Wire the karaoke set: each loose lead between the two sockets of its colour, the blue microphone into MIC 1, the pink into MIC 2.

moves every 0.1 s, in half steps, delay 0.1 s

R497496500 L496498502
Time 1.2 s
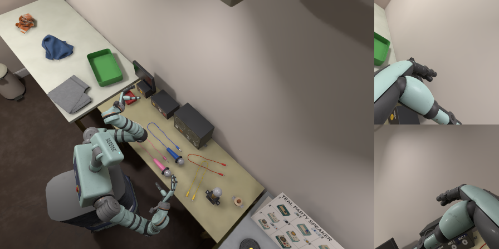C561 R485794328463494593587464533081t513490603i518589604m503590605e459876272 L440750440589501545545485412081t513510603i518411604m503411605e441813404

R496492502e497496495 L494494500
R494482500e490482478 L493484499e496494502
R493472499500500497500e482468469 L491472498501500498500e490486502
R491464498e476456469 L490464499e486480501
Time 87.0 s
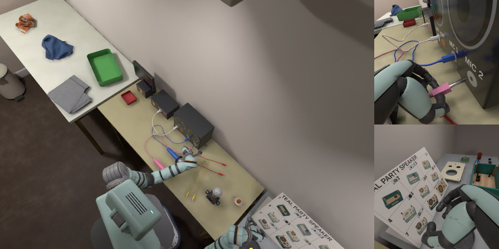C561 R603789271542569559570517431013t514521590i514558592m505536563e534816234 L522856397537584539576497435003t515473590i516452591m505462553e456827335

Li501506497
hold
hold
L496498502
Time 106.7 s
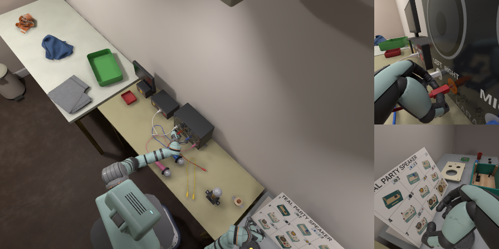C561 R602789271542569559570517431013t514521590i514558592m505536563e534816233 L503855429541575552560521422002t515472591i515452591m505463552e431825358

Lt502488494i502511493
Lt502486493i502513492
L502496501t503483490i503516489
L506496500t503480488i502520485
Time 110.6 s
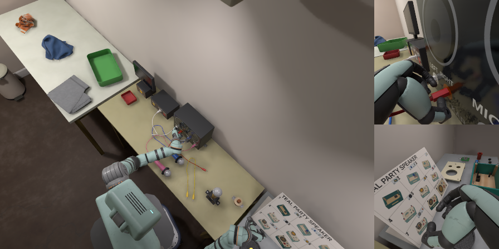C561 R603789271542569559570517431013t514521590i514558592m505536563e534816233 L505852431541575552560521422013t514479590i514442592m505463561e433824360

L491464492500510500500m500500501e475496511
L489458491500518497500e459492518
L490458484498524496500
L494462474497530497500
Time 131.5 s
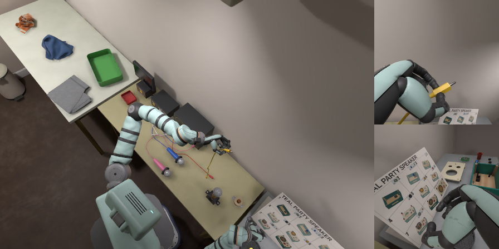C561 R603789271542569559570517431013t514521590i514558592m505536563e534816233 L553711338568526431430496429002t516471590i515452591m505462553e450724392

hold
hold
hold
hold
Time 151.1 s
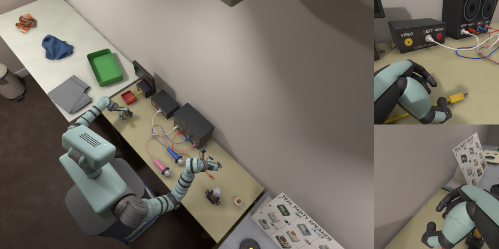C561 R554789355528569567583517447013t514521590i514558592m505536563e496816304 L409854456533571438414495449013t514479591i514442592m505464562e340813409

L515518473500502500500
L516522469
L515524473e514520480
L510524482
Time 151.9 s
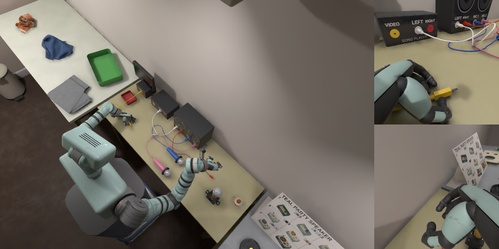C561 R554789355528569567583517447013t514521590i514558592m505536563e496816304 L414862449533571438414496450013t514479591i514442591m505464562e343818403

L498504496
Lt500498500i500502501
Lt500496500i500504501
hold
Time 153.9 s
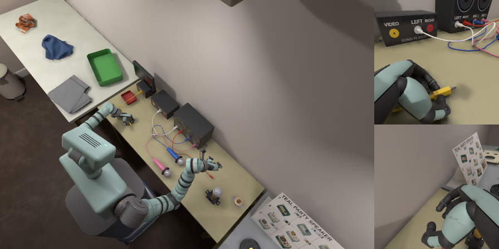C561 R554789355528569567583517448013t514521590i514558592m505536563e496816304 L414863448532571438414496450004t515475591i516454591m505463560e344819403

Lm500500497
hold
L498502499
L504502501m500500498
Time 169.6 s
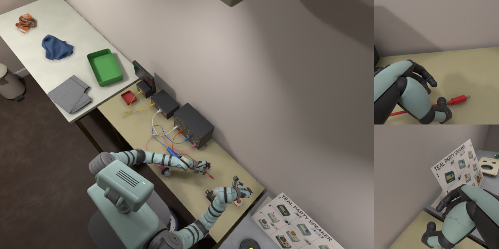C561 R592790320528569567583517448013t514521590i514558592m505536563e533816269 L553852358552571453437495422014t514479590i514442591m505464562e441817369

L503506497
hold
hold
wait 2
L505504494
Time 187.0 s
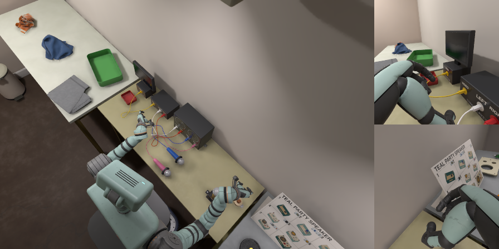C561 R592789321528569567583517448013t514521590i514558592m505536563e534816269 L448820443540568561569521430040t513497597i513424599m505463563e392826360

hold
hold
hold
hold
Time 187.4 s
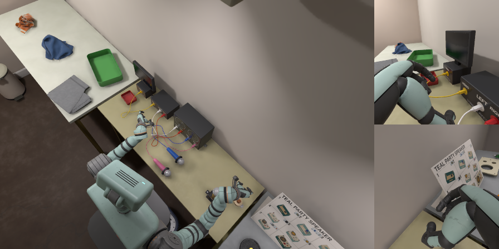C561 R592789321528569567583517448013t514521590i514558592m505536563e534816269 L448820443540568561569521430040t513497597i513424599m505463563e392826360

hold
hold
hold
hold
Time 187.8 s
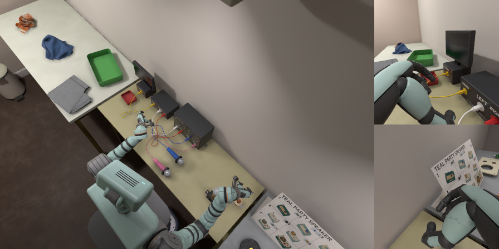C561 R592789321528569567583517448013t514521590i514558592m505536563e534816269 L448820443540568561569521430040t513497597i513424599m505463563e392826360

done
